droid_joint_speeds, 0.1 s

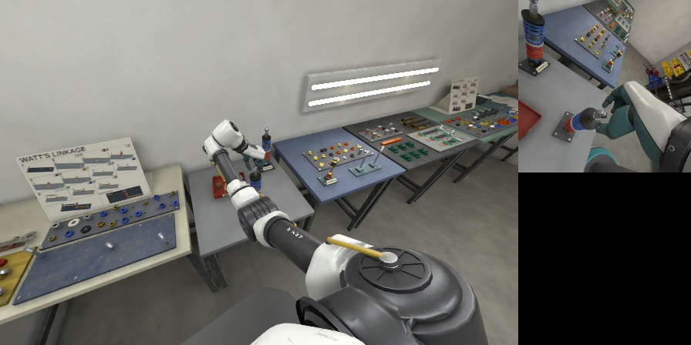R joints 49 0 60 -39 -112 88, 559 -337 304, 0 0 -100, -21 -98 0, 19, tips 15 23 125, 15 71 125, 6 44 74, -10 40 66, -21 39 59. Torso joints 437. Base. Head -32 43. Camera 64 -47 806, 62 -39 -68, -53 -85 0

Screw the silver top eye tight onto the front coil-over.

[-0.63, 0.08, 1.25, 0.32, 0.63, -1.85, 0.80, 0.000, 0.000, 0.000, 0.000, 0.000, 0.000, 0.000, 0.000, 0.000, 0.000, 0.000, 0.000, 0.000, 0.000, 0.000, 0.000, 0.000, 0.000, 0.00, 0.00, 0.00]
